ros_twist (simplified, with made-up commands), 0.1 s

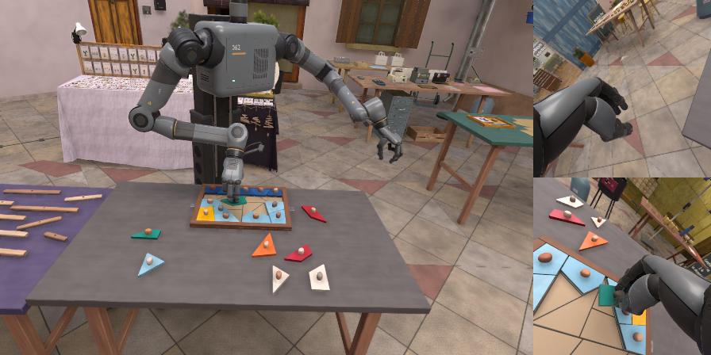R 316 -198 84, -1 0 -100, 68 -74 0, 8, tips 16 33 124, 24 58 125, 6 58 124, -13 42 57. L 532 440 151, 1 0 -100, -96 -28 -1, 27, tips 17 -25 123, 25 -68 125, 6 -69 125, -13 -40 67. Base. Camera 1042 -733 674, -64 60 -49, 66 75 6

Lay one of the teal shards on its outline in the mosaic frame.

right_twist: {linear: {x: 0.021, y: 0.262, z: -0.002}, angular: {x: -0.01, y: -0.01, z: -0.45}}
right_gripper: {position: 0.000}
right_thumb: {thumb_x: 0.000, thumb_y: 0.000, thumb_z: 0.000}
right_index: {index_x: 0.000, index_y: 0.000, index_z: 0.000}
right_middle: {middle_x: 0.000, middle_y: 0.000, middle_z: 0.000}
right_ring: {ring_x: 0.000, ring_y: 0.000, ring_z: 0.000}
left_twist: {linear: {x: 0.000, y: 0.000, z: 0.000}, angular: {x: 0.00, y: 0.00, z: 0.00}}
left_gripper: {position: 0.027}
left_thumb: {thumb_x: 0.000, thumb_y: 0.000, thumb_z: 0.000}
left_index: {index_x: 0.000, index_y: 0.000, index_z: 0.000}
left_middle: {middle_x: 0.000, middle_y: 0.000, middle_z: 0.000}
left_ring: {ring_x: 0.000, ring_y: 0.000, ring_z: 0.000}
cmd_vel: {linear: {x: 0.000, y: 0.000}, angular: {z: 0.00}}
